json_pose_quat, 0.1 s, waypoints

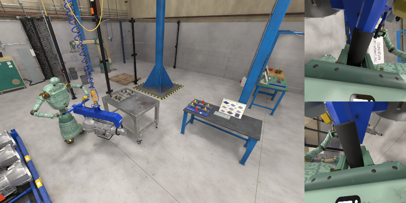R 382 -208 208, 20 94 -27, 47 -33 -82, 33. L 395 209 210, 18 -90 -40, -45 -44 78, 33. Base. Camera 2520 -1556 1616, -28 82 -50, 95 32 0
{"right": {"position": [0.382, -0.208, 0.208], "rotation": [0.561, -0.785, -0.135, -0.227], "gripper": 0.033}, "left": {"position": [0.395, 0.209, 0.210], "rotation": [0.510, 0.824, -0.148, 0.200], "gripper": 0.033}, "base": [0.000, 0.000, 0.000]}

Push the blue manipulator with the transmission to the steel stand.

{"right": {"position": [0.389, -0.207, 0.209], "rotation": [0.562, -0.784, -0.135, -0.227], "gripper": 0.000}, "left": {"position": [0.398, 0.211, 0.209], "rotation": [0.508, 0.825, -0.146, 0.199], "gripper": 0.000}, "base": [0.002, -0.001, -0.001]}
